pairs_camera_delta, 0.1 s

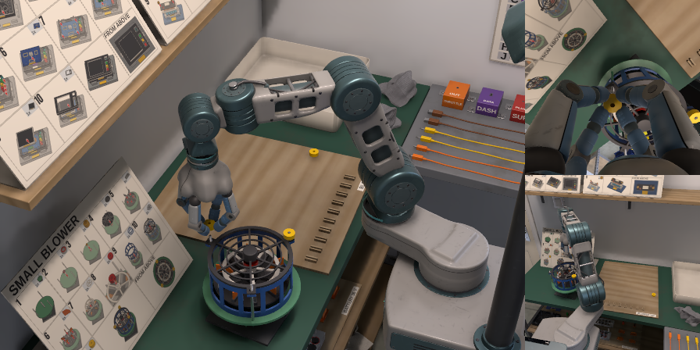R -109 94 1669, 3 76 65, 92 24 -32, 20, tips 0 -19 157, 20 0 157, 0 20 157, -20 0 157. Base. Camera 2218, -2 -77 -64

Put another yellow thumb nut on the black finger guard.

position x=+0 y=+1 z=+1 rotation rx=+0.0 ry=+0.1 rz=+0.1 grip=-14 thumb thumb_x=+0 thumb_y=+5 thumb_z=-2 index index_x=-9 index_y=+1 index_z=-4 middle middle_x=+0 middle_y=-9 middle_z=-4 ring ring_x=+10 ring_y=+1 ring_z=-5 | base forward=+0 left=+0 turn_left=+0.0
